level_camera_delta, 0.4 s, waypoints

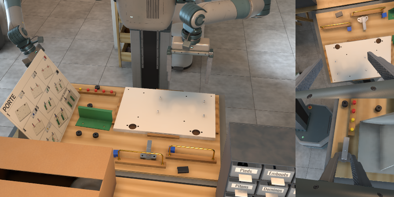R -495 1059 1423, 44 89 -7, -17 0 -99, 34. L 145 802 1067, 0 100 0, -99 0 14, 128. Base. Camera 1935, -1 65 76, 100 1 0

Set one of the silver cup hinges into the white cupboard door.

R516529499500499500500 L500500500500500500500 B500500500
